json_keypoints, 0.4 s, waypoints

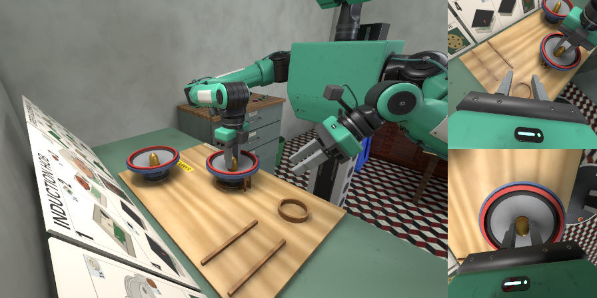R 551 -65 82, 0 -1 -100, -99 -16 0, 27. L 559 155 170, 45 -55 -70, -77 -64 0, 41. Base. Camera 956 362 411, -59 -68 -43, -75 66 -1
{"right": {"points": [550.8, -64.5, 202.1, 574.0, -61.2, 82.0, 527.3, -69.1, 82.1]}, "left": {"points": [504.5, 221.3, 254.3, 535.4, 135.9, 170.2, 582.1, 174.5, 170.0]}, "base": [0.0, 0.0, 0.000]}

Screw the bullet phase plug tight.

{"right": {"points": [551.2, -63.5, 201.3, 579.0, -60.1, 80.9, 520.4, -69.8, 81.8]}, "left": {"points": [504.6, 221.2, 254.3, 535.5, 135.9, 170.1, 582.2, 174.5, 169.9]}, "base": [0.0, 0.1, 0.000]}
